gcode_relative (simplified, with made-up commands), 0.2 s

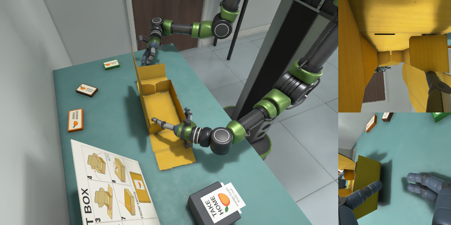R 525 -294 49, 59 47 -65, -2 -80 -60, 48, tips 0 -33 129, 12 32 131, -12 32 131. L 547 77 64, 8 -94 -34, 99 2 17, 126, tips 0 75 146, 12 -74 146, -12 -74 146. Base. Camera 771 521 714, -27 -56 -78, -91 41 2

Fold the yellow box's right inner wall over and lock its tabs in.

T2 G91 G1 X0.0 Y0.0 Z0.0 A0.0 B0.0 C0.0 S116.8
